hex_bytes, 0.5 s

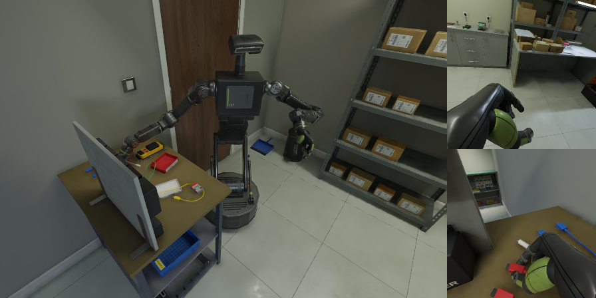R -608 895 905, 9 77 -63, -98 -2 -18, 4, tips 17 33 125, 16 58 126, 7 45 63, -10 42 57, -22 42 51. L 411 668 856, -41 70 -58, -82 0 58, 19, tips 15 -23 124, 15 -71 125, 7 -44 74, -10 -40 66, -22 -39 59. Base. Camera 909, 2 60 80, 100 -3 0

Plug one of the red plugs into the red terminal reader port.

8BC81E71D7F28117F8FFF7F67A382E7F28548348008008008058167F77FA80B7EF80980380B800800800CD5800800800800800800800800800800800800800800800800800800
